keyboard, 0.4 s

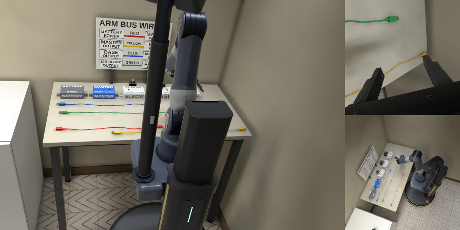R 228 743 1299, 65 74 18, 67 -67 31, 70. Base. Camera 911, 8 56 82, 99 -15 0

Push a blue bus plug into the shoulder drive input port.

> a92 f19 w35 k27 q28 l10
